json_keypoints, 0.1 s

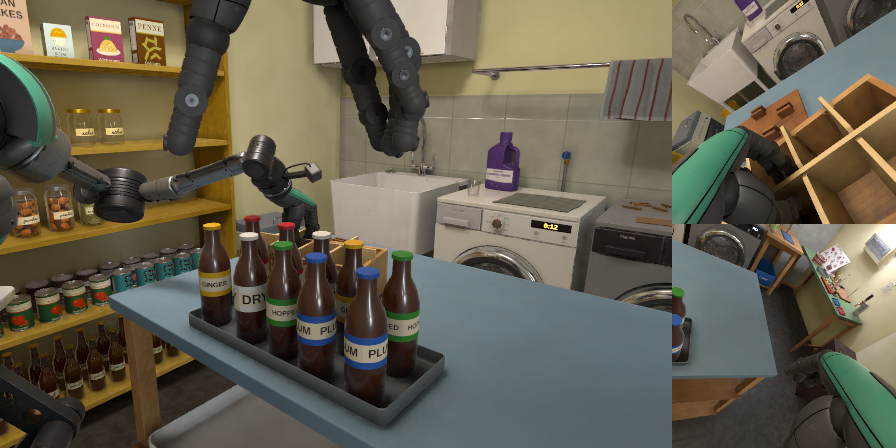R 399 -300 356, 0 0 -100, 100 0 0, 96, tips 15 -12 123, 21 106 124, 4 106 125, -13 107 122, -28 104 102. L 521 328 94, 4 1 -100, -68 -73 -3, 17, tips 15 -31 124, 24 -63 126, 7 -63 125, -10 -41 62, -22 -40 56. Base. Camera 359 -559 368, 25 94 -25, 97 -25 1
{"right": {"points": [399.5, -300.0, 475.6, 341.4, -299.8, 355.7, 457.4, -299.9, 355.6], "thumb": [15.0, -12.0, 123.1], "index": [21.1, 105.6, 124.2], "middle": [4.0, 106.3, 125.3], "ring": [-12.5, 106.7, 121.6], "little": [-28.1, 104.4, 102.2]}, "left": {"points": [516.6, 326.8, 214.3, 508.8, 314.1, 93.8, 534.0, 341.3, 95.0], "thumb": [15.2, -30.7, 124.4], "index": [24.3, -62.6, 125.9], "middle": [6.7, -63.0, 124.9], "ring": [-10.0, -40.9, 61.9], "little": [-21.7, -39.8, 56.0]}, "base": [0.0, 0.0, 0.000]}

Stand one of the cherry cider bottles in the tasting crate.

{"right": {"points": [399.5, -299.7, 475.6, 341.4, -299.6, 355.6, 457.4, -299.7, 355.6]}, "left": {"points": [516.8, 326.8, 223.0, 509.1, 314.2, 102.5, 534.0, 341.2, 103.7], "thumb": [15.4, -30.5, 123.9], "index": [24.2, -62.4, 125.9], "middle": [5.9, -62.5, 125.0], "ring": [-10.0, -40.8, 63.1], "little": [-22.0, -40.4, 57.2]}, "base": [0.1, 0.1, 0.000]}
